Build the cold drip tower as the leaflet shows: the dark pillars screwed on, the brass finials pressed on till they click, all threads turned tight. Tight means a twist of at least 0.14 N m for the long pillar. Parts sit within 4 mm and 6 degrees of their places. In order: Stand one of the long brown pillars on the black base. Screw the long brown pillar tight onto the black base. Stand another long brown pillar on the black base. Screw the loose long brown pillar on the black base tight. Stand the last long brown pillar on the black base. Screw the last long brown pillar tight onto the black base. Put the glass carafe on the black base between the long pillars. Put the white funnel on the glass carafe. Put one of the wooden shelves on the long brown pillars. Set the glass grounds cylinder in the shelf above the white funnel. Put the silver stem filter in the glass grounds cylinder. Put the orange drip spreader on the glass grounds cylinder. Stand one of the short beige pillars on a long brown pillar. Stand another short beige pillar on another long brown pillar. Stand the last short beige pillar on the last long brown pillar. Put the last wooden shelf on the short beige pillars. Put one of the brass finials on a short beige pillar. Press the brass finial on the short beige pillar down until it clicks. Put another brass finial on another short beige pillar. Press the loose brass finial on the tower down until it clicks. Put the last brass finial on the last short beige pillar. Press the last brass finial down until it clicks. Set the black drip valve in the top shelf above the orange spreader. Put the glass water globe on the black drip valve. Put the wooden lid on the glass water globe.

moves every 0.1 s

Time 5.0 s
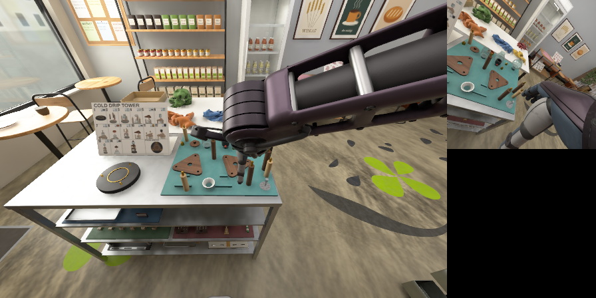C539 R511563309500600500536500593080t513490603i518589604m503590605r489590602l476588586e560495258 E521539

R499500500
E490502
E467508
E433517
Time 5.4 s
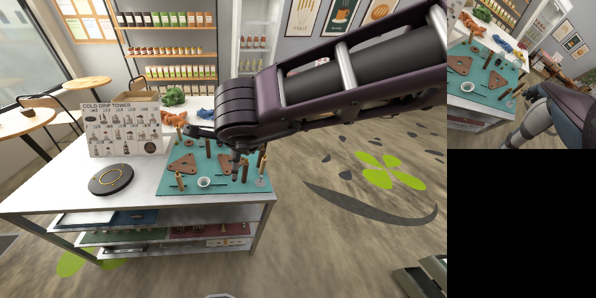C540 R505563310500600500529500596080t513490603i518589604m503590605r489590602l476588586e557495262 E517540

E401525
E379531
E371532
E381530
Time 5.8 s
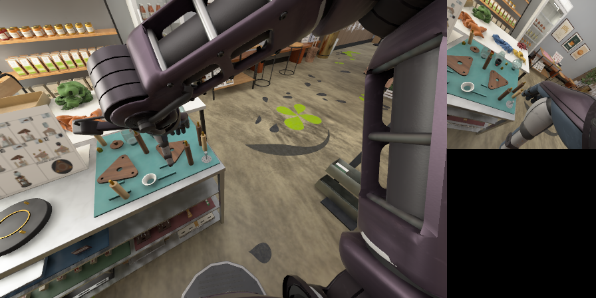C548 R462560304500600500479500598080t513490603i518589604m503590605r489590602l476588586e531491288 E488548

E405524
E440515
hold
hold
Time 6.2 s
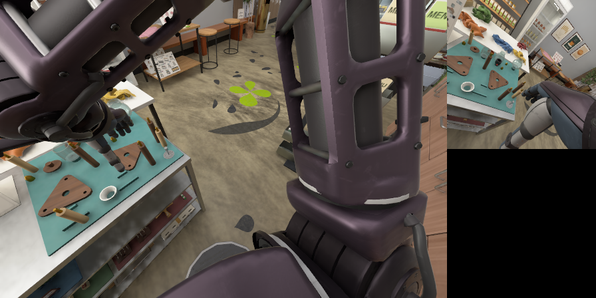C551 R442558293500600500454500589080t513490603i518589604m503590605r489590602l476588586e513490295 E473551

hold
hold
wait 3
R500500498499500500500
R500502495495502501500
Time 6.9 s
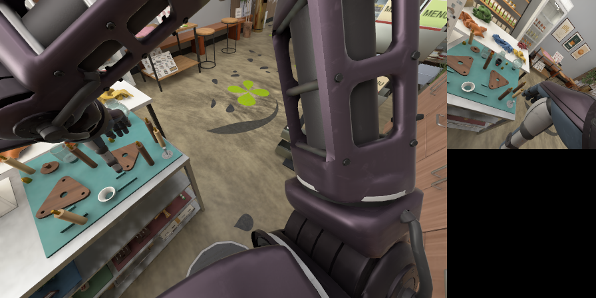C552 R442558292500600498453501588080t513490603i518589604m503590605r489590602l476588586e513490296 E472552

R500505490488504503500
R501506485481506505500
R501506480475508506500e511512517
R501503475469511507500e513515519
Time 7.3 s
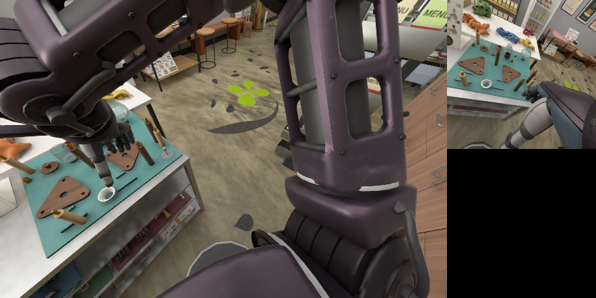C552 R442560284491594468462526589080t513490603i518589604m503590605r489590602l476588586e515493301 E472552

R500498471462515508500e517520523
R499491470456518508500e520525527
R498483473451521508500e524530528
R498473479446524507500e528534527
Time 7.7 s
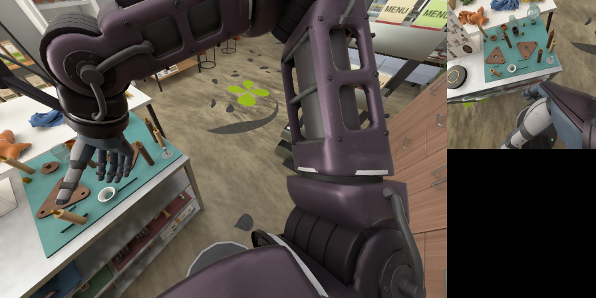C552 R441554270464552423479576561080t513490603i518589604m503590605r489590602l476588586e524503312 E472552

R498462489442527506500
R497454503437530504500
R499450521433532502500
R503451542430533499500e542547513
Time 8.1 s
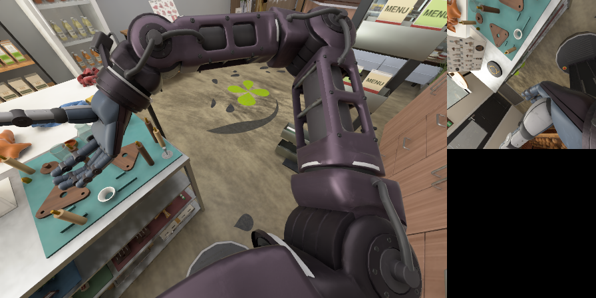C552 R440531275427476435486597480080t513490603i518589604m503590605r489590602l476588586e538521321 E472552

R508458562427534497500e545545506
R516471578426534496500e547547500
R525487590425533496500e549544493
R536504597424533497500
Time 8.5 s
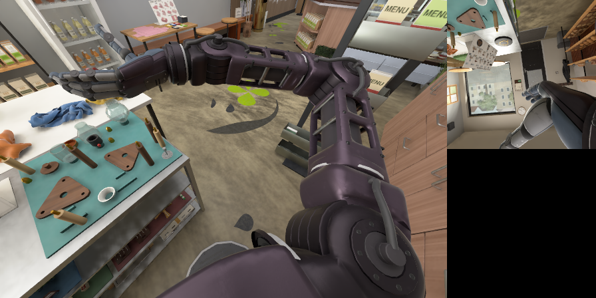C552 R447521313413457523461533414080t513490603i518589604m503590605r489590602l476588586e557539321 E472552

R549522599424533497500
R563537596426534498500
R577548587430537500500
R591554574434540501500e548511459
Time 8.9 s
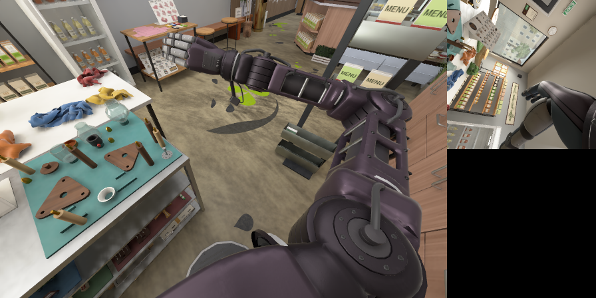C552 R477540355443521579423453457080t513490603i518589604m503590605r489590602l476588586e579550310 E472552

R604553558439541502500e544500456
R611548538444542502500e540490453
R609537518451541502500e534485454
R601526500458538502500
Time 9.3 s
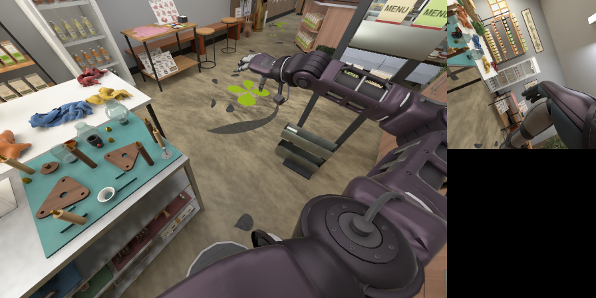C552 R524561369485579559426451547080t513490603i518589604m503590605r489590602l476588586e596548291 E472552

R589516485464534501500
R576508476468531501500e515471461
R561500472473527502500e509464466
R548495471476524501500e505469472
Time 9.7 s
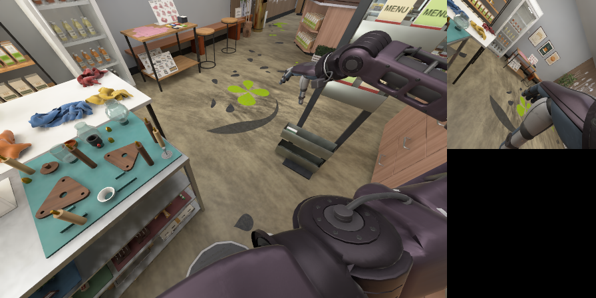C552 R556564358500598521458481589080t513490603i518589604m503590605r489590602l476588586e603537275 E472552

R536492472481519501500e502477478
R525492477486514501500e501483483
R517493483490510501500e500487488
R510495489493507500500
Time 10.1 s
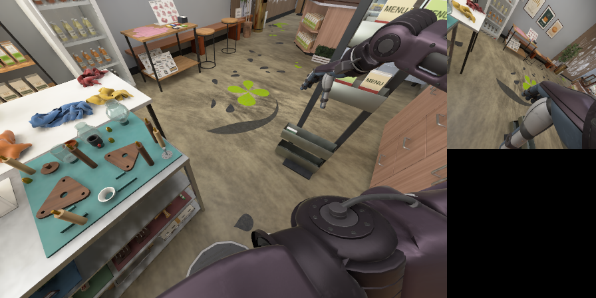C552 R566562349500600502476498597080t513490603i518589604m503590605r489590602l476588586e603529267 E472552

R504497494
R500499498499501500500
hold
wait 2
R498499500
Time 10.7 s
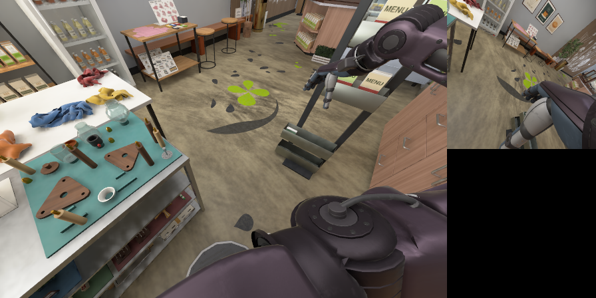C552 R567561348500600500478500598080t513490603i518589604m503590605r489590602l476588586e603528266 E472552

R497499500
hold
hold
hold
B501502502
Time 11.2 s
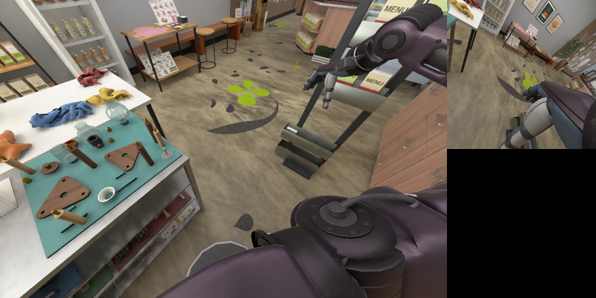C552 R567561348500600500478500598080t513490603i518589604m503590605r489590602l476588586e603528266 E472552

B504508508
B508517517
B513527527
B517536536
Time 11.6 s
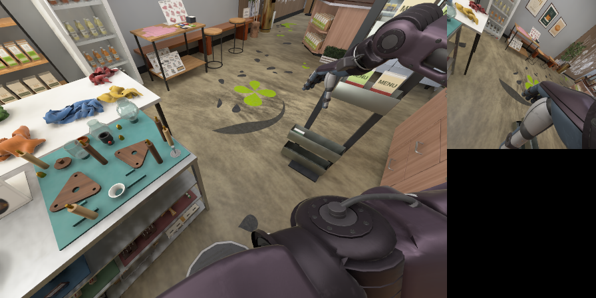C552 R566561348500600500478500598080t513490603i518589604m503590605r489590602l476588586e602528267 E472552

B521544544
B523551551
B525556555
B526559558
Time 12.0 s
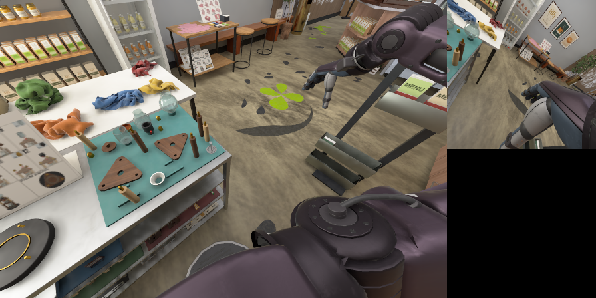C552 R566561347500600500478500598080t513490603i518589604m503590605r489590602l476588586e603528266 E472552

B527561560
B527560560
B526559559
B525556556
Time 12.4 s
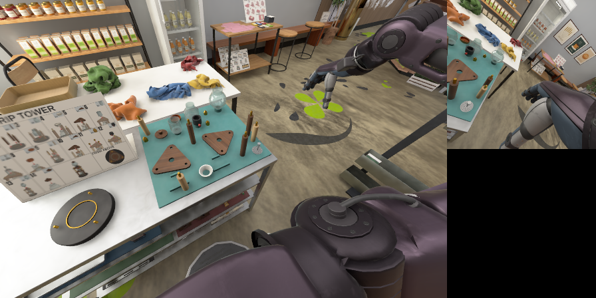C552 R567561347500600500478500598080t513490603i518589604m503590605r489590602l476588586e603528266 E472552

B523551552
B520545545
B517537537
B514528528
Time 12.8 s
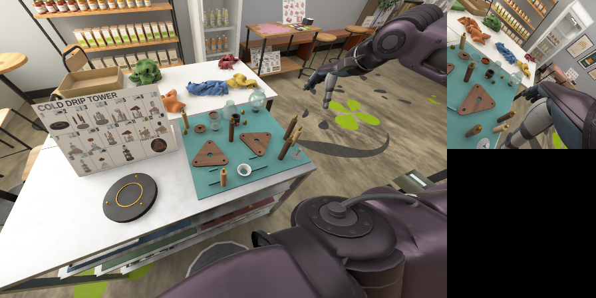C552 R567561348500600500478500598080t513490603i518589604m503590605r489590602l476588586e604528266 E472552

B509518519
B505509510
hold
hold
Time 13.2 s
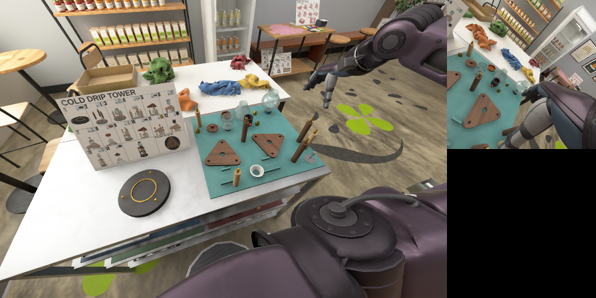C552 R567561348500600500478500598080t513490603i518589604m503590605r489590602l476588586e604528266 E472552

hold
hold
hold
hold
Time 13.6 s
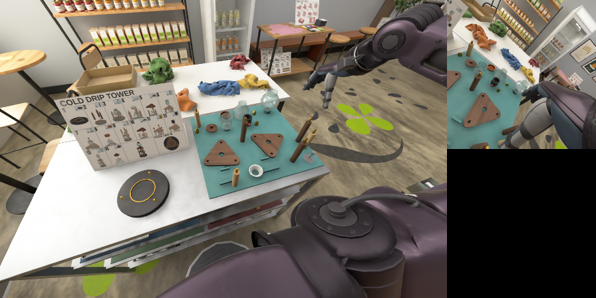C552 R567561348500600500478500598080t513490603i518589604m503590605r489590602l476588586e603528266 E472552

hold
hold
hold
Ri501500500r500489501l500497502
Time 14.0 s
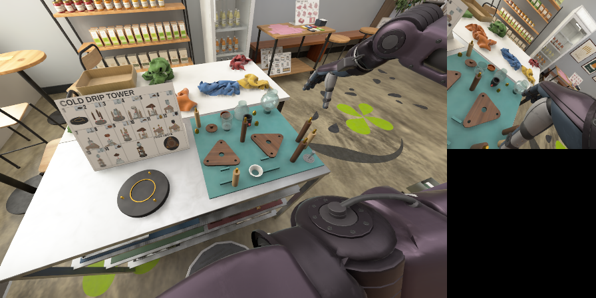C552 R567561348500600500478500598080t513490603i518589604m503590605r489590602l476588586e603528266 E472552

Rm501500500r500467495l501480506
Ri502500500m502500500r501448474l505452495
Rr502456457l506448471
Rr502476461l504465461
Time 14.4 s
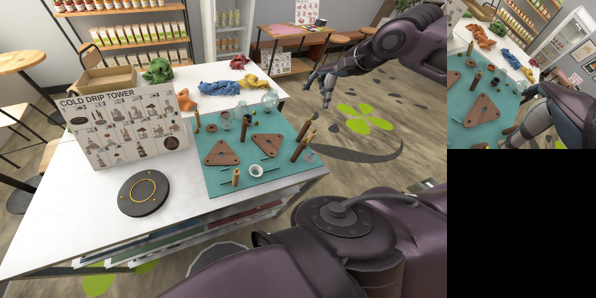C552 R567561348500600500478500598080t513490603i520589604m505590605r491535571l482535573e603528266 E472552

Rr500495478l501490469
Rr501499494l500500486
Rt500502501i500498501m500498500r500500496l501501495
R495501497t500512501i500485501m500488500
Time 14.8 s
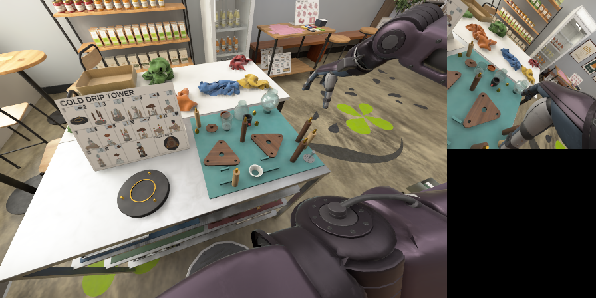C552 R566561347500600500478500598080t513490604i520588605m505589605r492534557l482532551e603528266 E472552

R490503494i500486501
R480507489t500514500i500489500m500488500
R470511483t500511500i500491499m500488500
R462514479t500511500i500491500m500488500
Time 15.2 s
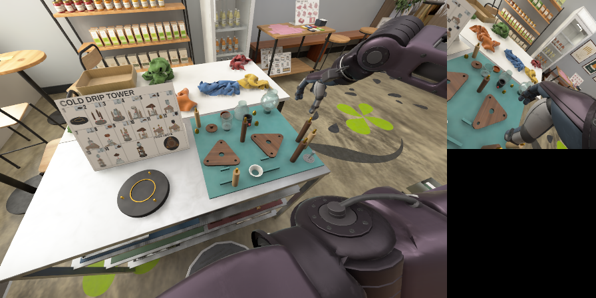C552 R557565342500600500478500598053t513507604i520571605m505573605r491534556l482533550e603527266 E472552

R458516478i500495500m500495500
R455518482t500505500i500496500m500495500
R454521486t500507500i500497500r500500499l500500499
R455524496t500499500i500499500m500499500
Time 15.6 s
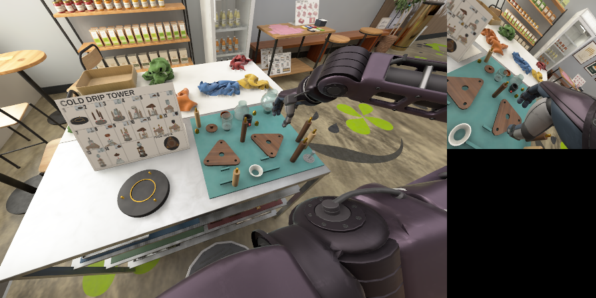C552 R538573334500600500478500598039t513514605i520566605m505566605r492534556l482533550e602530274 E472552

R457525507t499500500i500499500m500499500
R468522515t500498500
R481516518l500500501
R487512517
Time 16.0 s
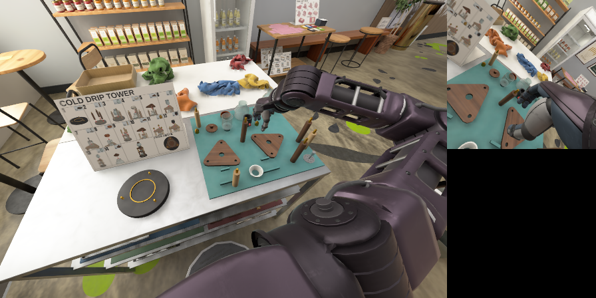C552 R527582340500600500478500598040t513513605i520565605m505566605r492534555l482533550e595548292 E472552

R488510517
R488511523e489507516
R489514535e485509518
R491517543e482515519
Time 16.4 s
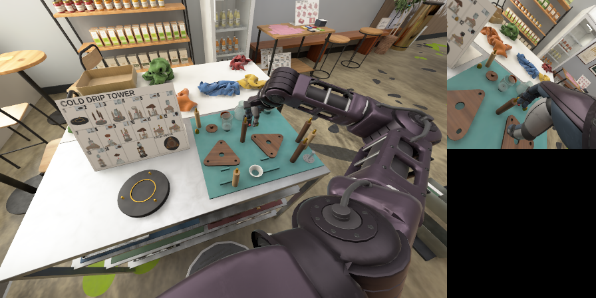C552 R522588353500600499478501598040t513513605i520565605m505566605r492534555l482533550e589555300 E472552

R493517543500499500500e481514518
R495513537e486509513
R497509528
R498506519
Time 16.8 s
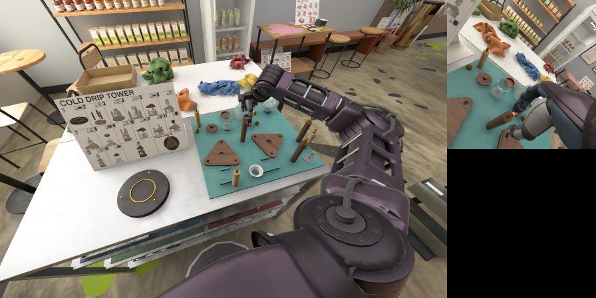C552 R520593368500600499477501597040t513513605i520565605m505566605r492534555l482533550e581560307 E472552

R499503511
R500502506
hold
R499499500501500500500
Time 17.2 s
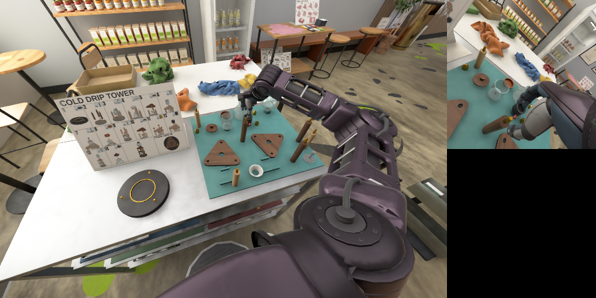C552 R520594371500600499477501597040t513513605i520565605m505566605r492534555l482533550e580561308 E472552

R499499499
hold
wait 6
R500499498
hold
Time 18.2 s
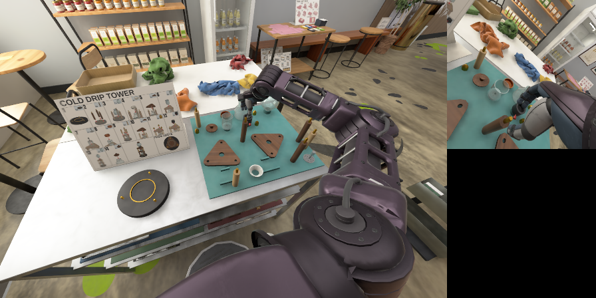C552 R520594370500600500477500597040t513513605i520565605m505566605r492534555l482533550e580561308 E472552

hold
hold
R500504499
R500510498
R500519498
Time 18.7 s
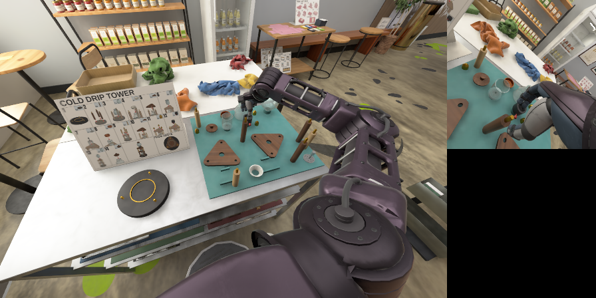C552 R520596370500600500477500597040t513513605i520565605m505566605r492534555l482533550e580561308 E472552

R500526499
R500528499
R499525499t500506500i500494500m500494500
R499518499t500512500i500488500m500488500
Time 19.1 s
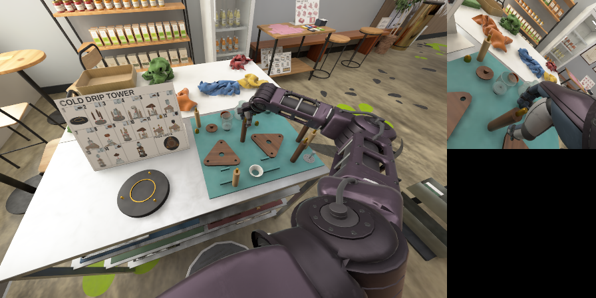C552 R521607370500600500477500597038t513514605i520564605m505565605r492534555l482533550e580564307 E472552

R499512499t500512500i500488500m500488500
Ri500494500
Rt500504499i500498499m500498499l500500499
Rt501509497i499496498m500496498r500500498l500500498
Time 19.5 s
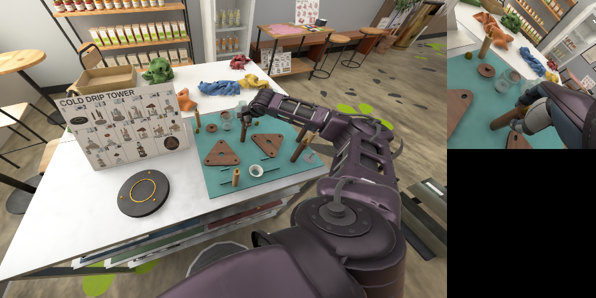C552 R521610370500600500477500597020t513522605i520555606m505555606r492534555l482533550e580565307 E472552

Rt501514495i499493498m500494497l501500498
R500500499r500500497l501501498
Rt501514496i499492498m500493497l501501498
Rr500500498
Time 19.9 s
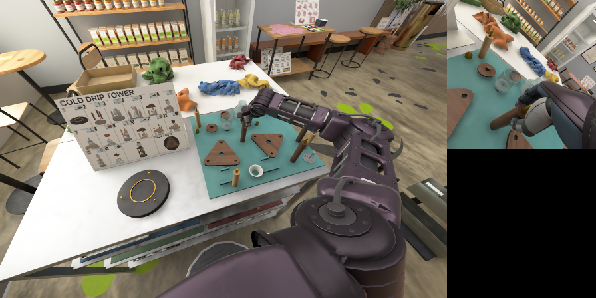C552 R521611370500600500477500597018t513524604i520554605m505555605r492534552l482534547e581565306 E472552

Rr500500498l500500498
R499499499i499493498r500500498l500500498
R498493499
R497487499r500500498l500500498
R492483495500498499500
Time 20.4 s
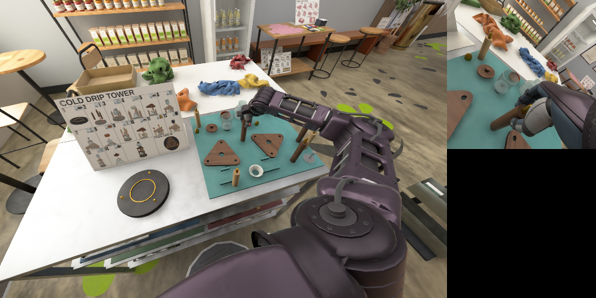C552 R520608370500600500477500597018t513524604i520554605m505555605r492534550l482534545e580565307 E472552

R484481491500495499500
R471486486500492500500r500501498l500501499
R460492481500488500500
R454496478500486500500
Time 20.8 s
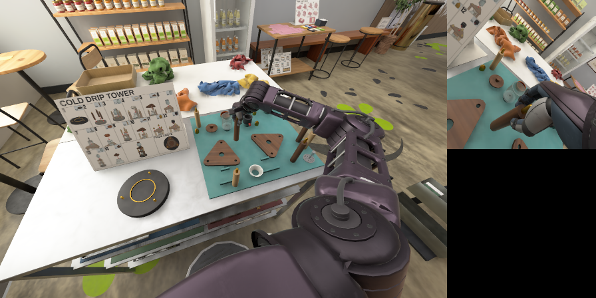C552 R509602365500600500466500594018t513524604i520554605m505555605r492534548l482534544e576566310 E472552

R452497477500486500500e480504513
R452497476500486500500e479494515
R452496476500486501500e476491516
R452496476499486501500r500501499l500501499e473492516
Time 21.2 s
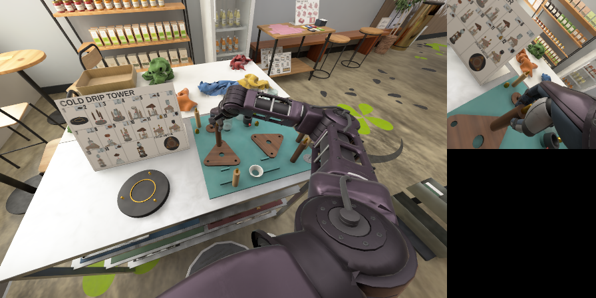C552 R488601355500600501447500585018t513524604i520554605m505555605r492535547l482535543e566565316 E472552

R452497476499486500500e471495515
R453497476500486500500e469493514
R452497476500485500500e467493513
R452496476500486501500
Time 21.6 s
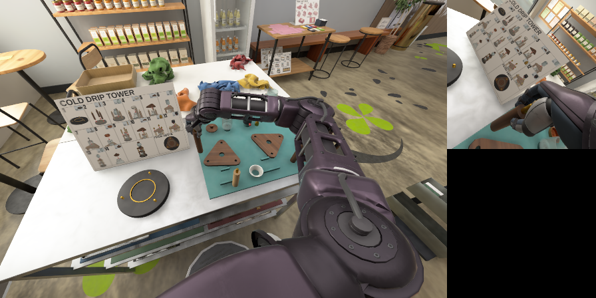C552 R468600344501600500429500571018t513524604i520554605m505555605r492535547l481535542e552562323 E472552

R452497476500486501500
R452497475500486500500
R453497476500486500500
R452496476500486501500
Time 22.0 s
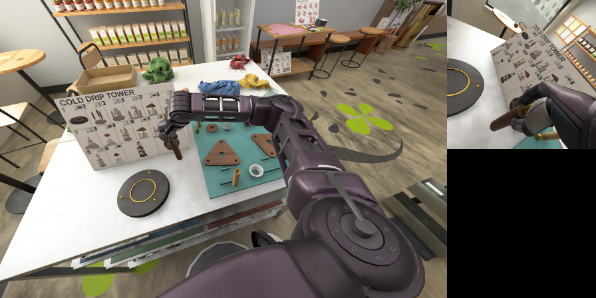C552 R447599334501600500416501555018t513524604i520554605m505555605r492535547l481535542e534563325 E472552

R452496476500486501500
R456497477500486500500e460497497
R460497479500487500500e465494496
R468497483500490501500e471497495
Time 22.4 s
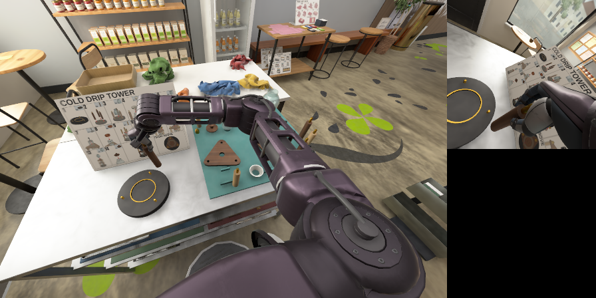C552 R428598325501600499407501536018t513524604i520554605m505555605r492535547l481535542e517562324 E472552

R476498487501494501500
R485499491501496501500
R491499495500497500500
hold
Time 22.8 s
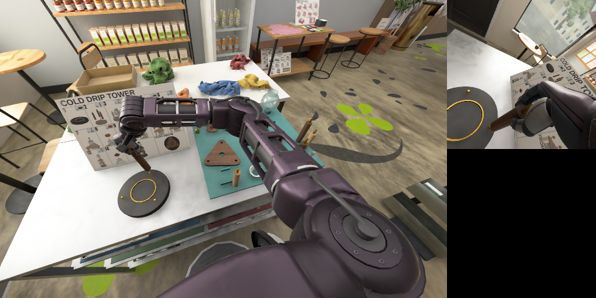C552 R421598321500600500404500529018t513524604i520554605m505555605r492535547l481535542e510562323 E472552

R499499498
hold
hold
hold
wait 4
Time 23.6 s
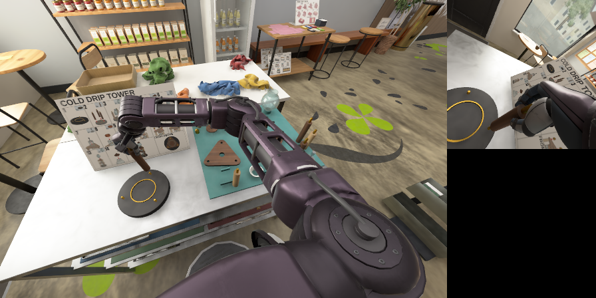C552 R421598321500600500404500529018t513524604i520554605m505555605r492535547l481535542e509562322 E472552

R501504498500500501500
R502509497499500502500
R502512498
R501512498
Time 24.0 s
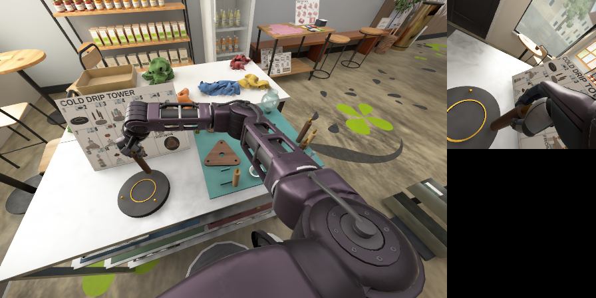C552 R421602321499600498404499529018t513524604i520554605m505555605r492535547l481535542e511565322 E472552

R500510499
R499508498
R499507498
R500507499
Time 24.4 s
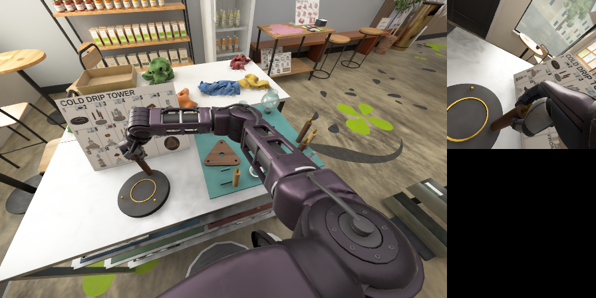C552 R421606320499600498404499529018t513524604i520554605m505555605r492535547l481535542e511567322 E472552

R500504499
hold
hold
R500501499501500499500
R500501500502503498500
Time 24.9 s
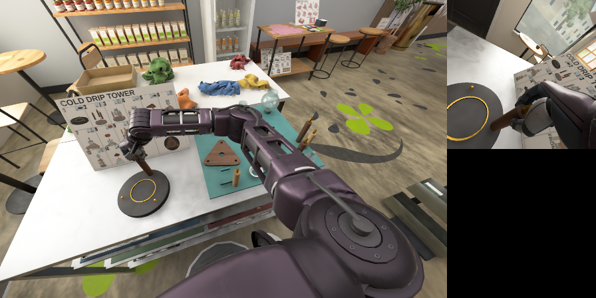C552 R421606321499600499404499529018t513524604i520554605m505555605r492535547l481535542e511568322 E472552

R500501499501516498500
R500501499500530499500e489495498
R500501499500537500500e483481499
R500501499501538500500e477470498
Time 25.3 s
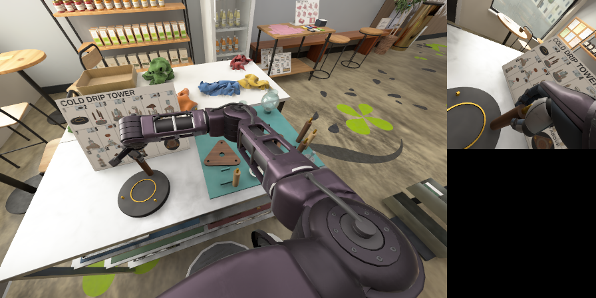C552 R421607321500600499421500561018t512524604i520554605m506555605r492535547l481535542e507564321 E472552

R500501499501539500500e474466495
R500501499500536500500t502510498i499495499m499495499e471465491
R500501500500523500500t500503500i500498500m500498500e479474492
R500500500500506499500t500499500i500501500m500501500
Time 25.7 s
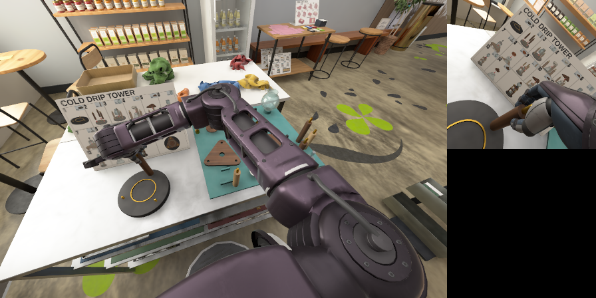C552 R421607321500600500458500591019t512523604i520554605m505555605r492535547l481535542e496551319 E472552

R500501500500482499500t500497500i500503500m501503500e511493506
R500501499500460500500t500496500i500505500m500505500
R500499499500450500500
R500499499500448500500i500504500m500503500
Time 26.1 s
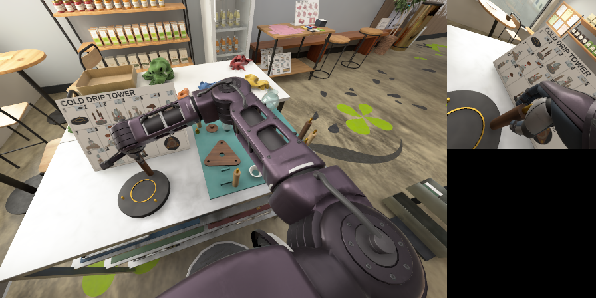C552 R421607321501600500422501563027t512519604i520559605m506559605r492535547l481535542e504549322 E472552

R500498499500452501500t500498500r500499503l500499501
R499498499499456501500m500501500l501498504
R499498499499458501500r500499506l501498506
R498498499500459501500
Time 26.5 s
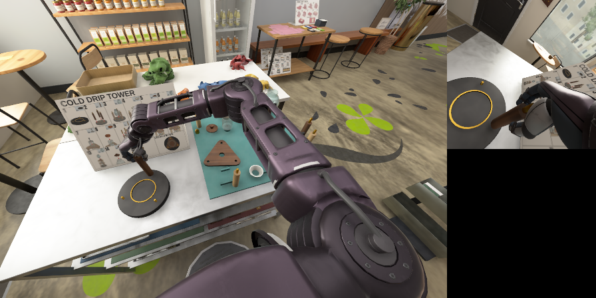C552 R422607321501600500400501500030t512518604i520561605m506561605r492534550l482534546e509551324 E472552

R499499499500459501500
R499500499500455501500r500500502
R499500498500452500500t501505500i500495500m500495500r500500503l500500502e467511487
R499499498500457500500
